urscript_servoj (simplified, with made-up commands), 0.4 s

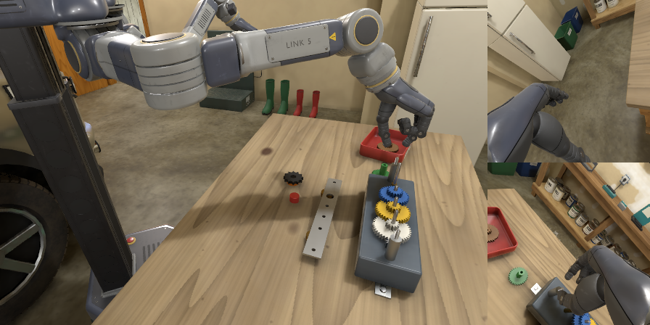R joints 62 92 -87 59 74 -58 26, 618 -521 142, 2 -1 -100, 90 -43 2, 11, tips 15 29 124, 15 65 125, 7 44 74, -10 40 66, -21 39 59. L joints -47 69 51 99 -49 -98 -28, 542 133 187, 0 0 -100, -100 0 0, 96, tips 15 12 123, 21 -106 124, 4 -106 125, -13 -107 122, -28 -104 102. Torso joints 538. Base. Camera 174 -912 429, 25 81 -53, 95 -32 -5
right: servoj([1.0882, 1.6083, -1.5143, 1.0302, 1.2971, -1.0205, 0.4562])
right: rq_move(227)
right: set_thumb([0.015, 0.029, 0.124])
right: set_index([0.015, 0.065, 0.125])
right: set_middle([0.007, 0.044, 0.074])
right: set_ring([-0.010, 0.040, 0.066])
right: set_little([-0.021, 0.039, 0.059])
left: servoj([-0.8263, 1.2099, 0.8964, 1.7284, -0.8555, -1.7058, -0.4954])
left: rq_move(0)
left: set_thumb([0.015, 0.012, 0.123])
left: set_index([0.021, -0.106, 0.124])
left: set_middle([0.004, -0.106, 0.125])
left: set_ring([-0.013, -0.107, 0.122])
left: set_little([-0.028, -0.104, 0.102])
set_torso([0.538])
set_base([0.000, 0.000, 0.0000])

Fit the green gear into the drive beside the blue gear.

right: servoj([0.9528, 1.5365, -1.5137, 0.9295, 1.3484, -0.9414, 0.2544])
right: rq_move(225)
right: set_thumb([0.015, 0.028, 0.124])
left: servoj([-0.8268, 1.2127, 0.8938, 1.7293, -0.8581, -1.7085, -0.4955])
set_torso([0.536])
set_base([0.000, 0.000, -0.0001])
